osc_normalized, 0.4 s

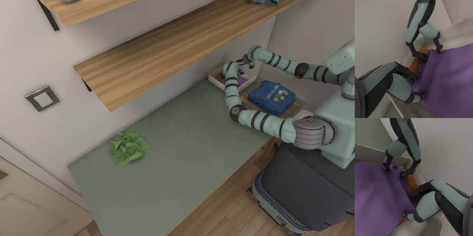R 712 -59 815, 3 4 -100, 90 44 5, 32, tips 13 17 104, 18 62 105, 4 62 105. L 713 35 815, 3 -4 -100, -86 50 -5, 30, tips 13 -18 105, 18 -60 106, 3 -61 105. Base. Camera 62 867 1720, 52 -34 -78, -62 -78 -7

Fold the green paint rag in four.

[0.022, 0.010, 0.004, 0.000, 0.000, 0.000, 0.19, 0.000, 0.000, 0.000, 0.000, 0.000, 0.000, 0.000, 0.000, 0.000, 0.022, -0.014, -0.001, 0.000, 0.000, 0.000, 0.25, 0.000, 0.000, 0.000, 0.000, 0.000, 0.000, 0.000, 0.000, 0.000, 0.000, 0.000, 0.000]
